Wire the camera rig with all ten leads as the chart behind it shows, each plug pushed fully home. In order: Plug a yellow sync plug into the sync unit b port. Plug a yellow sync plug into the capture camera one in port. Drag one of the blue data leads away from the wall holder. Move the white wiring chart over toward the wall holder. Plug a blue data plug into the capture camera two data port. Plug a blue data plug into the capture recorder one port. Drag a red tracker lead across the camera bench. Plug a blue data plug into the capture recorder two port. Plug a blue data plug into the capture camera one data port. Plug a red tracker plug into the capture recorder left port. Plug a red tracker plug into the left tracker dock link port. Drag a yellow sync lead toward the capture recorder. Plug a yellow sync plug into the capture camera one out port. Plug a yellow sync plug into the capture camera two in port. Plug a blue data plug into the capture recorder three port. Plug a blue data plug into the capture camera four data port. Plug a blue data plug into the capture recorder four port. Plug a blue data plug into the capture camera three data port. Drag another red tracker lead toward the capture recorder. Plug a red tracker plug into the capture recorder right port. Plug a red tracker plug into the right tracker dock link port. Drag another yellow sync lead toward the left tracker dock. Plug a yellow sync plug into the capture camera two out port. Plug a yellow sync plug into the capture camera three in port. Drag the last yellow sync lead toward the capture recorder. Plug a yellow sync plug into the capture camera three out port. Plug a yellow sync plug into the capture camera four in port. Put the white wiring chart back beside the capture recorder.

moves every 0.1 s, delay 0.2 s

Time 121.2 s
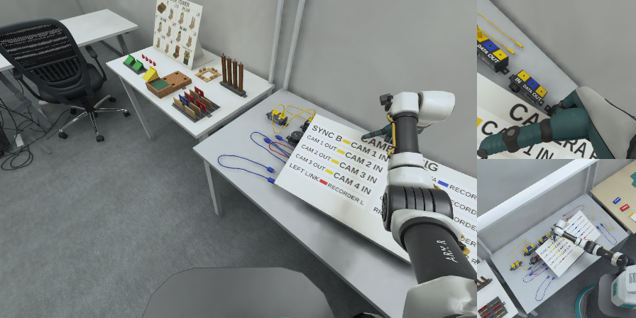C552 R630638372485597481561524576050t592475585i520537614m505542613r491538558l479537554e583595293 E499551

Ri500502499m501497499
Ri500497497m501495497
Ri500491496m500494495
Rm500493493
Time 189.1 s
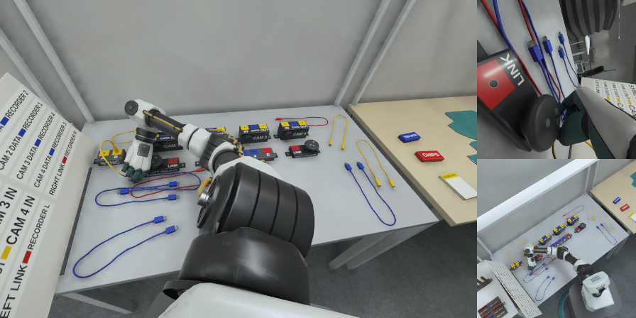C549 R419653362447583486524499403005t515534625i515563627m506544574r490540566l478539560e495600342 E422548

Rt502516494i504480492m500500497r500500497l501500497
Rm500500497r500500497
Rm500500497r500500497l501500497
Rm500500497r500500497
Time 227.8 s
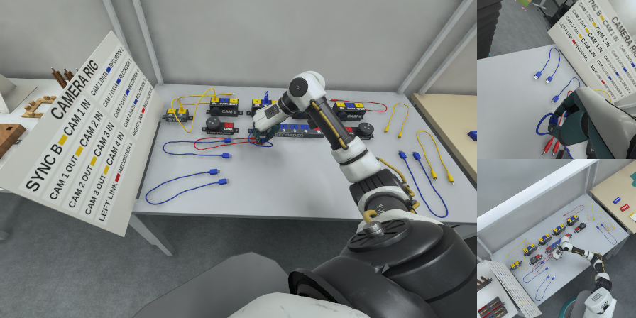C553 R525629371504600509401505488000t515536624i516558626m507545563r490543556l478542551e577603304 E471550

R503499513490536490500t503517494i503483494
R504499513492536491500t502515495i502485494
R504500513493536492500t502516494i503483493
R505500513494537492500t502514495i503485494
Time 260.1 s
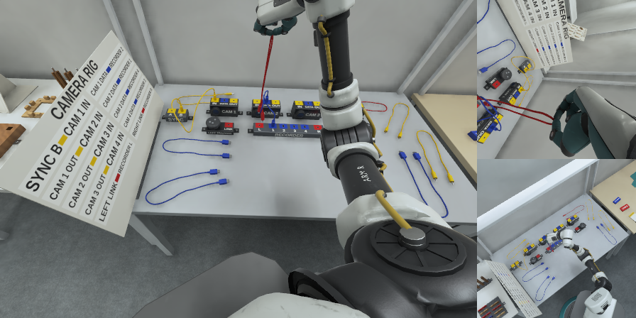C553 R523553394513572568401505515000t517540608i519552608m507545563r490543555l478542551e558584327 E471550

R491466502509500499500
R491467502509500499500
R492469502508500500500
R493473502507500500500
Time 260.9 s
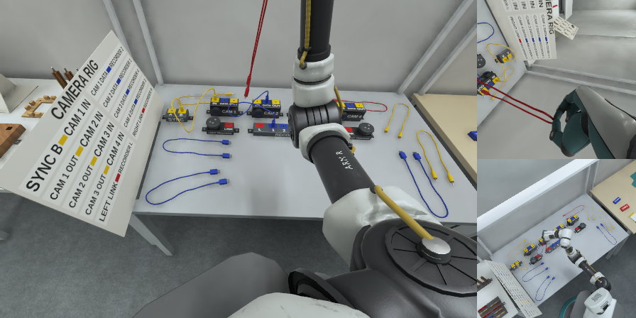C553 R518533397514559580401503515000t517540608i519552608m507545563r490543555l478542551e541575333 E471550

hold
hold
hold
hold
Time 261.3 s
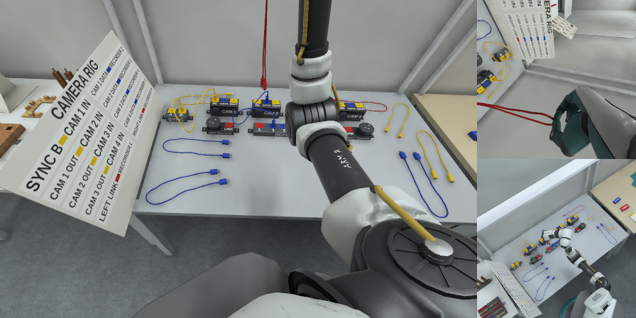C553 R518532397514558580401503515000t517540608i519552608m507545563r490543555l478542551e540575333 E471550

hold
hold
hold
hold
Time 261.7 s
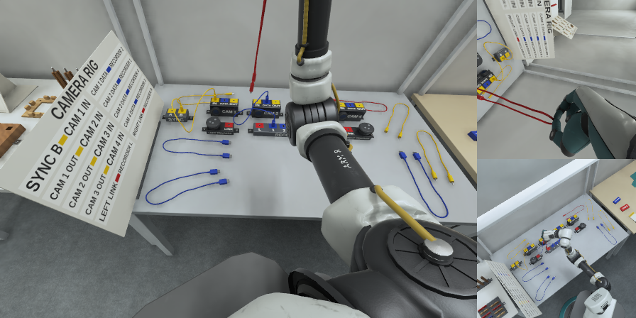C553 R518532397514558580401503515000t517540608i519552608m507545563r490543555l478542551e540575333 E471550

hold
hold
hold
hold
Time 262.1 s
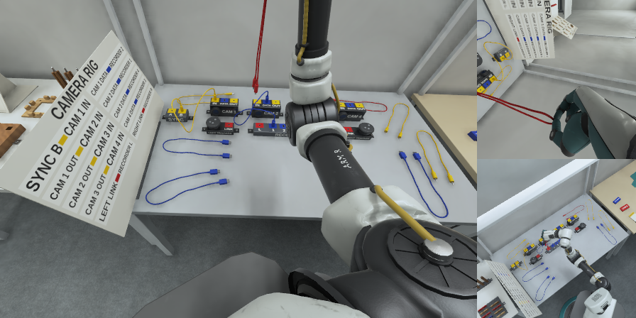C553 R518532397514558580401503515000t517540608i519552608m507545563r490543555l478542551e540575333 E471550

hold
hold
hold
hold
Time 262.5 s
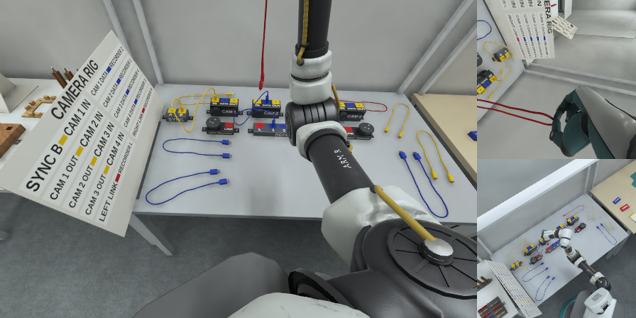C553 R518532397514558580401503515000t517540608i519552608m507545563r490543555l478542551e540575333 E471550

hold
hold
hold
hold
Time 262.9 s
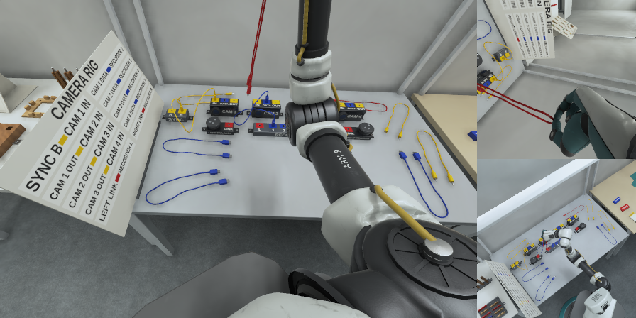C553 R518532397514558580401503515000t517540608i519552608m507545563r490543555l478542551e540575333 E471550

hold
hold
hold
hold
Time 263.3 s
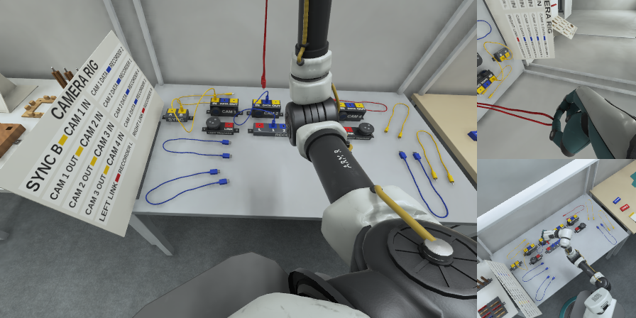C553 R518532397514558580401503515000t517540608i519552608m507545563r490543555l478542551e540575333 E471550

hold
hold
hold
hold
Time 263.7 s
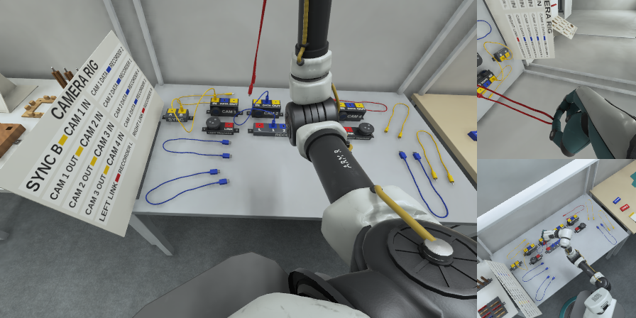C553 R518532397514558580401503515000t517540608i519552608m507545563r490543555l478542551e540575333 E471550

hold
hold
hold
hold
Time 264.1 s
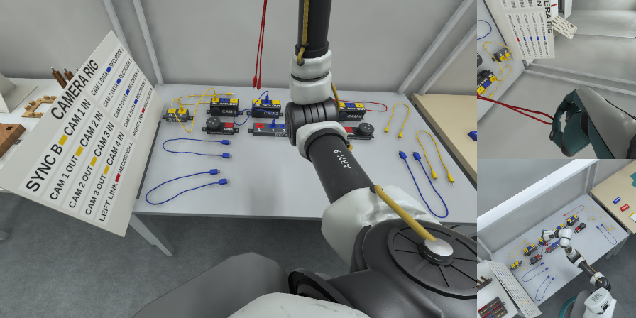C553 R518532397514558580401503515000t517540608i519552608m507545563r490543555l478542551e540575333 E471550

hold
hold
hold
hold
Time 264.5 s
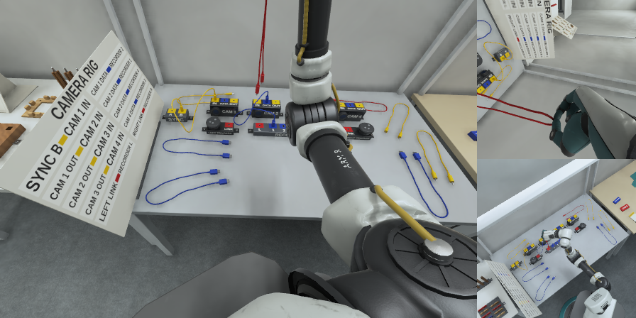C553 R518532397514558580401503515000t517540608i519552608m507545563r490543555l478542551e540575333 E471550

hold
R505503494501502499500
R512508490502504497500
R518513487503506496500
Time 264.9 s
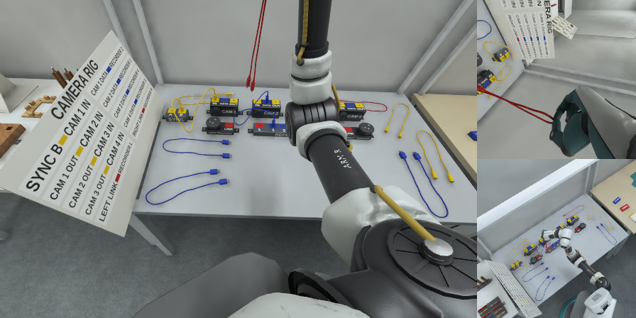C553 R518533396515558580401503516000t517540608i519552608m507545563r490543555l478542551e541575333 E471550

R521515485503506495500t502511493i502491494
R525520481503508493500t502510494i502492495
R530525478503509489500t502512493i502490494
R533528478502511487500t502513491i502489492
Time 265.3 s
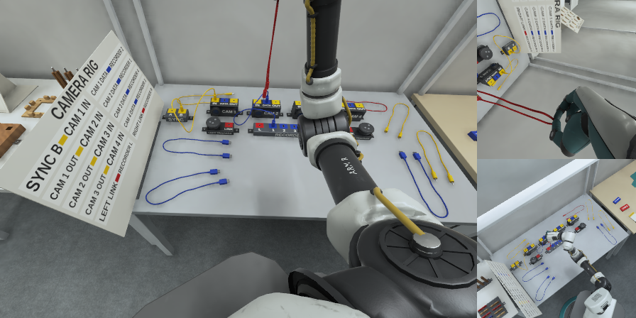C553 R527539391525554581403508524000t517540608i519552608m507545563r490543555l478542551e551582329 E471550

R533528480501510485500t503515490i503487491
R532529483500510484500t503517489i503486490
R532531485499510483500t503518487i503484488
R533531487497511482500t504519487
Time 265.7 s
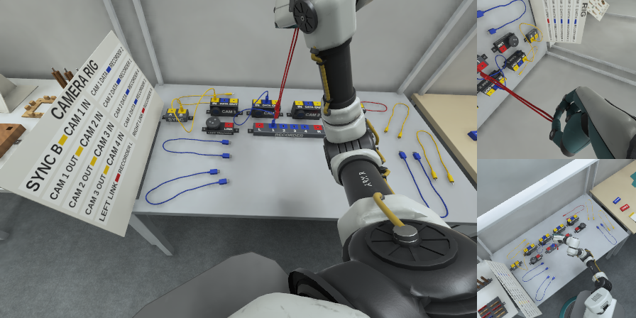C553 R540550384545545577411525537000t517540607i519552608m507545563r490543555l478542551e568589320 E471550

R533531488496511482500
R532531489495510482500
R531531490494510482500
R530531491493509483500
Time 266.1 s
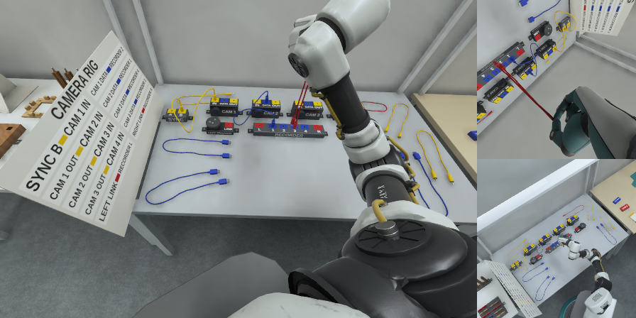C553 R554563379565536568425547547000t517540607i519552608m507545563r490543555l478542551e582591310 E471550

R528534491492509484500t503517488i503485489
R526536491489508486500t503518487i503484488
R519540489487506490500t503517488i503485489
R503538485485501496500t502513492i502489493m500500499
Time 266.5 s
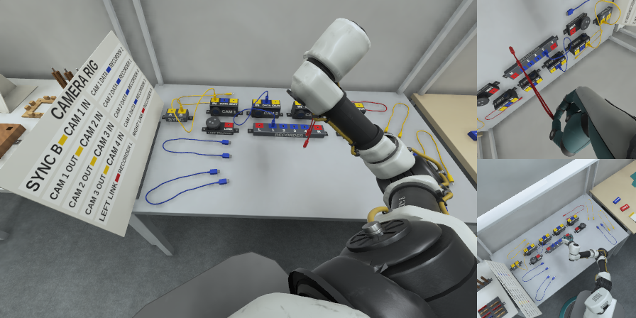C553 R566576375578527556443566548000t517540607i519552608m507545563r490543555l478542551e592590302 E471550

R486534481485496502500t502511493i502491494
R473529480483492508500t502512492i502489493
R467527481481489510500t502512493i502490494
R466525481479488511500t502511493i502491494
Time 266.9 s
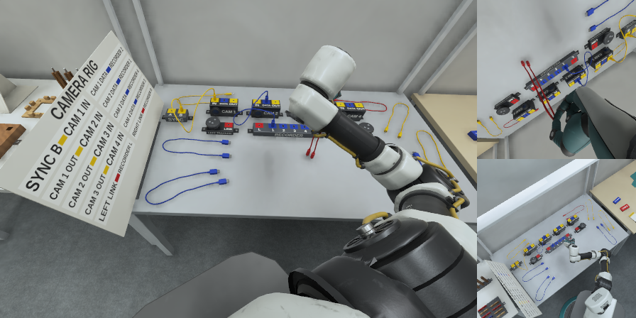C553 R564591369577538552442575532000t517540608i519552608m507545562r490543555l478542551e594591298 E471550

R466525480478486512500t502513492i502489493
R467525478478485511500t502514490i502488491m500500501
R468527475478483510500t503516489i503486490
R468529475480482511500t503517488i503485489
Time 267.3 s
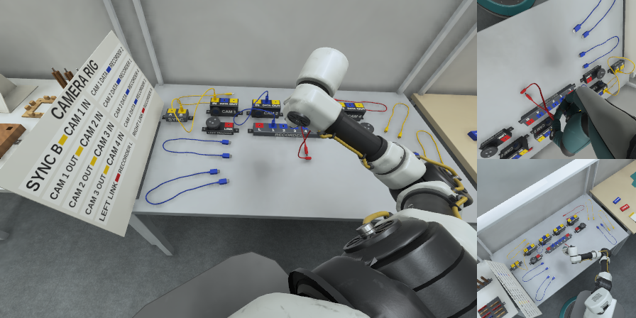C553 R552602361561562550429570500000t517540608i519552609m507545562r490543555l478542551e597586299 E471550

R470530476482481511500t503519487i503483488
R472530477485481511500
R474530479488481511500
R475531479490482512500i504483487
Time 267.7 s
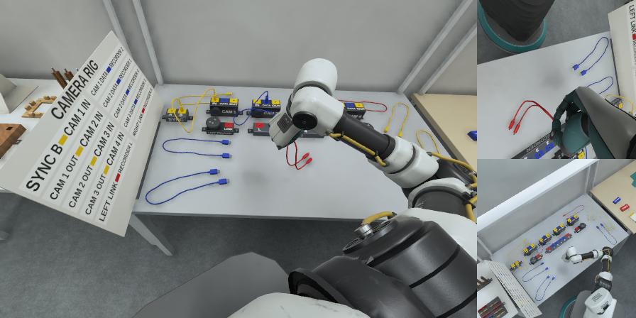C553 R540614352539580546424556467000t517540608i519552609m507545563r490543555l478542551e599585297 E471550

R475533479492483513500
R475535480493485515500
R477536481494487516500t503517488i503485489
R479537481494490518500t504518487i504484488
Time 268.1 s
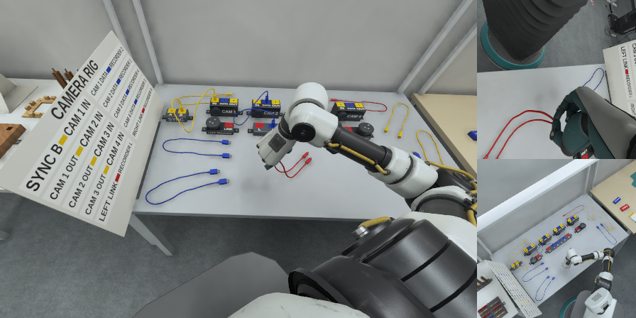C553 R530628344514590542426538444000t517540608i519552609m507545563r490543555l478542551e600588292 E471550

R481537482495494518500t504519486i504483487
R483536484495497517500
R486533487496500515500t503517488i503485489
R489529490497502513500t502513492i502489492m500500499
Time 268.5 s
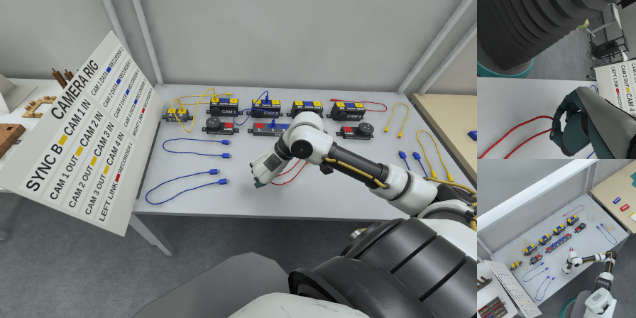C553 R522642337489593536426517435000t517540608i519552609m507545563r490543555l478542551e601593285 E471550

R491527492497504512500t502510494i502491494
R493522495498504509500
R496515497499503506500
hold
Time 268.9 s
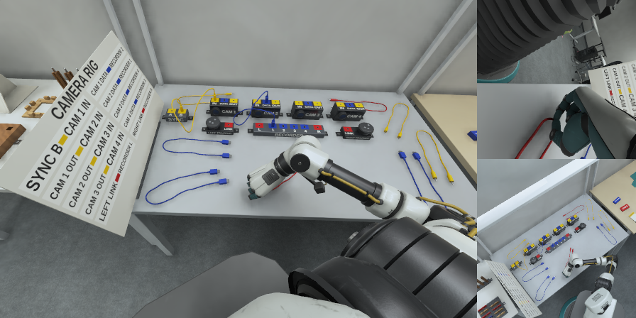C553 R518653334476591533422502438000t517540608i519552609m507545562r490543555l478542551e600599278 E471550

R499502499m500500501
hold
hold
Rt502512493i502490493
Rt502510493i502492493m500499501r500499501l501499501
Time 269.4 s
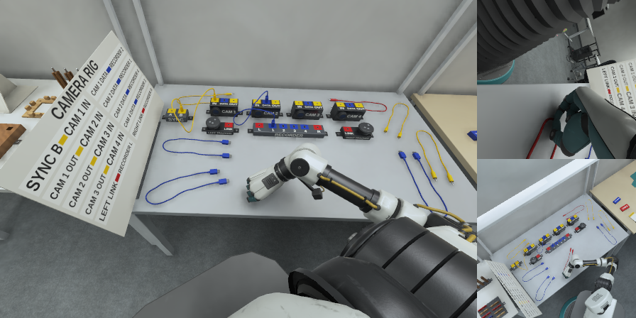C553 R517655334474591533421500438000t517540608i519552609m507545563r490543555l478542551e600600276 E471550

Rt501503496i500499497m500499505r500497503l500500503
Rt501494499i499508499m499500506r500497506l501498506
Rt501490501i499510500m499498506r500500507
Rt500490501i498510500m500500503r500500506l500499503
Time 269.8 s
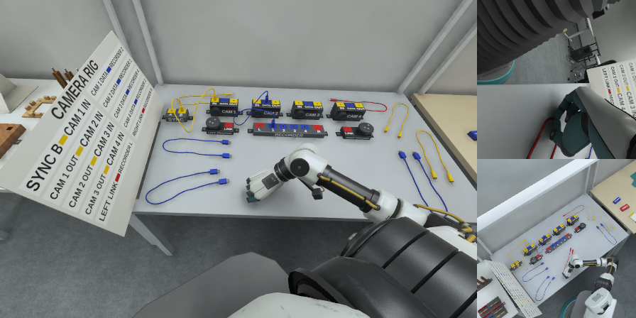C553 R517655333474591533421500438000t517540606i519554607m507544567r490540559l478541554e599600276 E471550

Rt500495500i499505500m500500502r500500504l500500502
Rm500500502
Rm500500502r500500502l500500502
R499498500m500500502r500500501
R499497500m500500502l500499501
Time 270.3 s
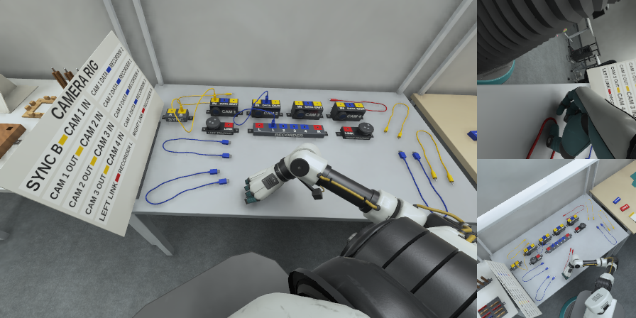C553 R517655333474591533421500438008t518530607i518564608m506543572r490540566l478540558e599600276 E471550

R499492500m500500502
R499486499i500499500
R499478499
R499470500
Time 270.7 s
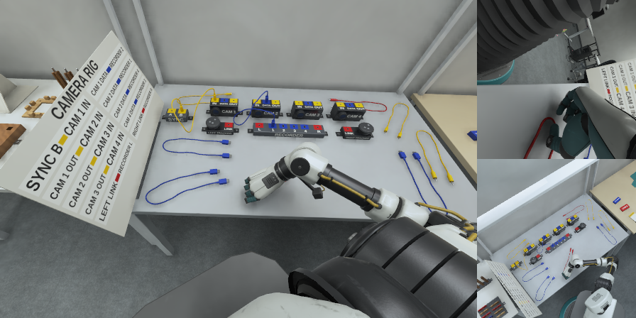C553 R517653334474591533421500438009t518530607i518564608m506543574r490540566l478539559e601597278 E471550

R499472500
hold
R498495499
hold
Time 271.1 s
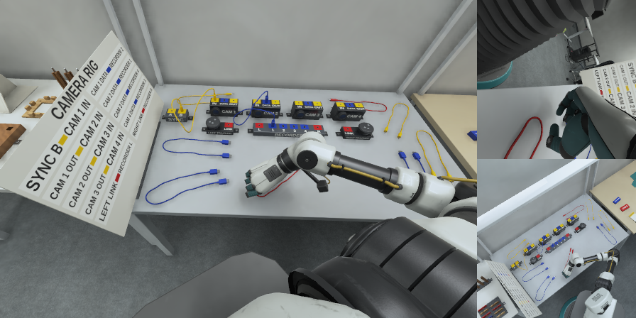C553 R518644333475591533421501438008t518530607i518563608m506543574r490540566l478539559e607581286 E471550

hold
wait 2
R498499501
hold
hold
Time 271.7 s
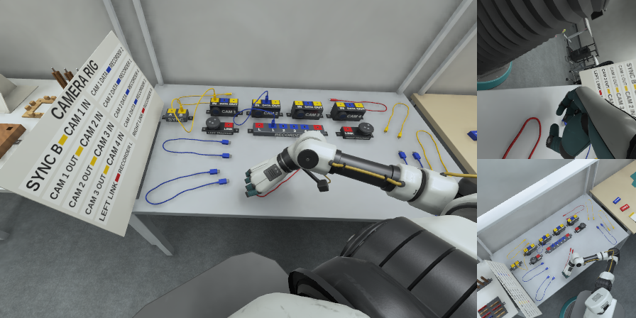C553 R517644333474591533421500438008t518530607i518563608m506543574r490540566l478539559e607582286 E471550

R499500500500500500500
hold
hold
R495498509501502501500t500505500i501495500
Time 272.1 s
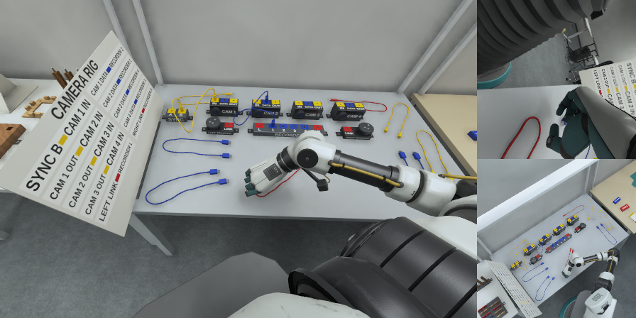C553 R517644334474591533421500438008t518530607i518563608m506543574r490540566l478539559e607583285 E471550

R490497520502504501500
R484496533504507502500i501495500
R480496542505509502500i500497500
R477496551506511503500t500501500i500498500
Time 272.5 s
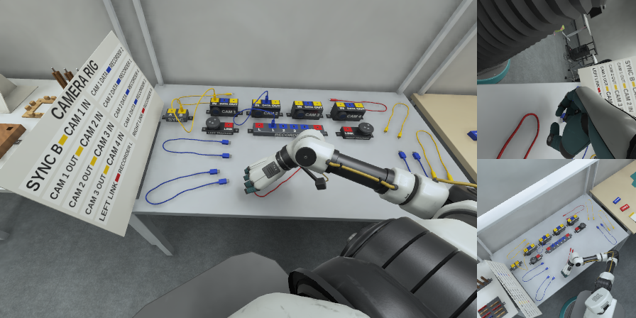C553 R515644339474590536419500441002t518534607i519559608m506543574r490540566l478539559e600595284 E471550

R474495555506512503500t500502500
R474495556507512503500t500499499i500498499
R474495557507512502500t500505497i501493497m500500498r500500498l501500499
R475495557507512502500t500502499i500497499m499500500r500500499l501500500
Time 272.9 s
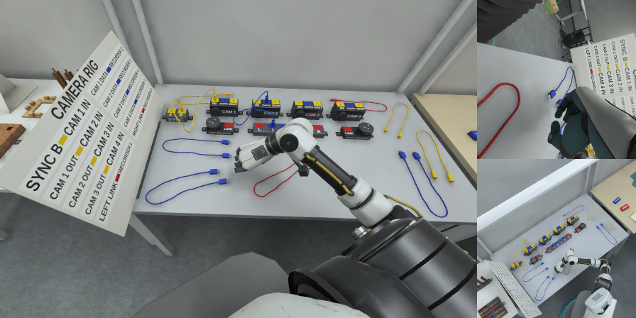C553 R507642359476586545412500453000t518536607i519557608m506543574r490540566l478539559e578615287 E471550

R475494556507512503500t501508496i501494496m500500498r500500498l500500499
R477495552507511503500t500499502i500504502m500500502r500500501l500500501
R479495547507511502500i499504502
R484496537506509501500m500500502
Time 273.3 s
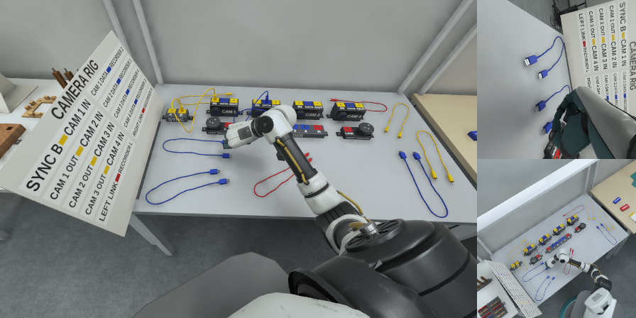C553 R498641381481581555406500467000t518540604i519552605m506543572r490540565l479539558e556620295 E471550

R489496527505506501500
R495497515503503501500
hold
hold
